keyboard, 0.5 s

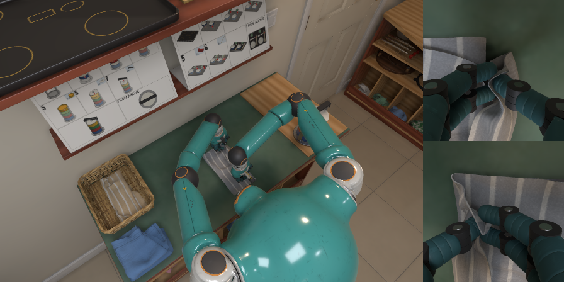R 108 1100 550, 15 98 13, -76 20 -62, 0, tips 0 -16 143, 12 -6 143, -12 -6 144. L 19 1110 720, 16 98 13, 76 -21 62, 0, tips 0 8 144, 12 -5 147, -12 -4 145. Base. Camera 1148, -2 83 56, 100 3 0

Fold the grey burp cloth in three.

R> a17 f13 s13 k1 L> a20 f7 s15 j1
